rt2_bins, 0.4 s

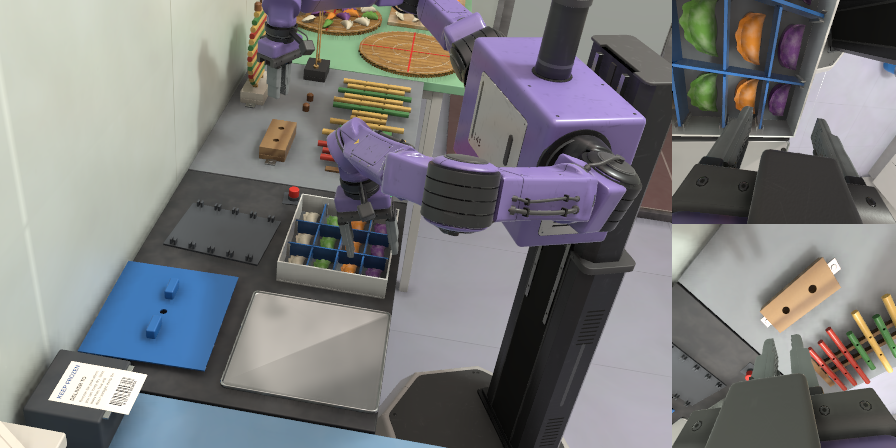R 440 -440 162, 0 0 -100, -77 -64 0, 18. L 341 39 82, -24 9 -97, -91 32 26, 70. Base. Camera 726 1117 926, -23 -79 -57, -97 22 9

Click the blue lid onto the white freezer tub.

0 128 128 128 128 128 128 206 122 130 104 128 128 126 66 128 128 128
